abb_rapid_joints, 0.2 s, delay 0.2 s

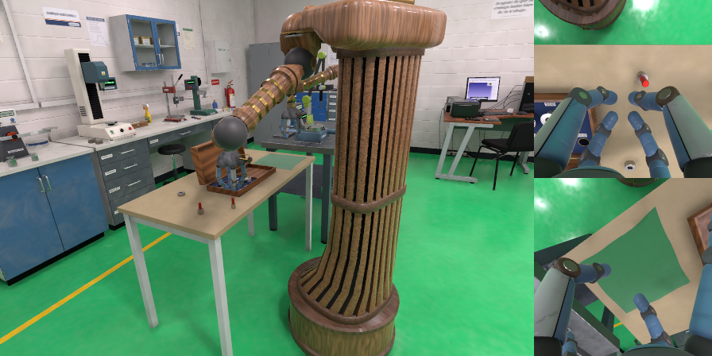R joints 47 90 -111 106 84 -70 25, 646 -231 201, 0 -1 -100, 82 58 0, 60, tips 0 -40 179, 146 0 157, 0 40 179, -146 0 158. L joints 107 66 -122 133 51 -85 12, 357 432 100, 1 0 -100, -93 38 -1, 32, tips 0 25 179, 26 0 179, 0 -26 179, -25 0 178. Torso joints 466. Base. Camera -815 1125 641, 74 -57 -35, -62 -78 -4
T_ROB_R: MoveAbsJ [47.3,90.0,-110.7,105.8,83.9,-70.3,24.6], vmax, fine, tool0;
T_ROB_R: g_MoveTo 59.9;
T_ROB_R: Set_thumb [0.0,-39.8,178.9];
T_ROB_R: Set_index [146.2,0.0,157.2];
T_ROB_R: Set_middle [0.5,39.7,178.6];
T_ROB_R: Set_ring [-145.8,0.0,157.8];
T_ROB_L: MoveAbsJ [107.2,66.2,-121.9,132.7,50.8,-84.8,11.9], vmax, fine, tool0;
T_ROB_L: g_MoveTo 31.7;
T_ROB_L: Set_thumb [0.0,25.5,178.8];
T_ROB_L: Set_index [25.9,-0.3,179.1];
T_ROB_L: Set_middle [-0.2,-25.8,178.8];
T_ROB_L: Set_ring [-25.4,0.1,178.4];
Set_torso [466.1];
Set_base [0.0,0.0,0.0];

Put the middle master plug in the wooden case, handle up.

T_ROB_R: MoveAbsJ [47.2,90.0,-110.7,105.8,83.8,-70.3,24.6], vmax, fine, tool0;
T_ROB_R: g_MoveTo 60.0;
T_ROB_R: Set_thumb [0.0,-39.9,178.9];
T_ROB_R: Set_index [146.7,0.0,157.1];
T_ROB_R: Set_middle [0.5,39.8,178.6];
T_ROB_R: Set_ring [-144.9,0.0,158.5];
T_ROB_L: MoveAbsJ [106.9,78.4,-128.0,134.4,53.9,-72.9,15.0], vmax, fine, tool0;
T_ROB_L: g_MoveTo 31.2;
T_ROB_L: Set_thumb [0.0,25.1,178.8];
T_ROB_L: Set_index [25.8,-0.3,179.2];
T_ROB_L: Set_middle [-0.3,-25.5,178.6];
T_ROB_L: Set_ring [-25.5,0.1,178.4];
